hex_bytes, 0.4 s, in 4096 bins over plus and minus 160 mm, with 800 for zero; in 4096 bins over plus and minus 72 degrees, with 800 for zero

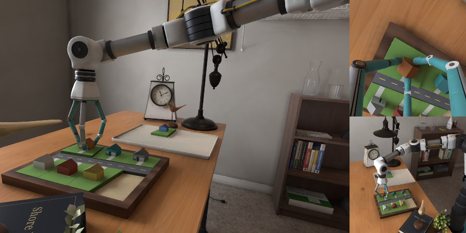R -270 251 632, 0 100 -4, 96 -1 -29, 29, tips 0 -20 199, 17 10 199, -20 11 199. Base. Camera 297, 1 22 98, 100 -7 0

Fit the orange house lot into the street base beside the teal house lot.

7F88048257F5825800EB280080080080080080081480980A800800800
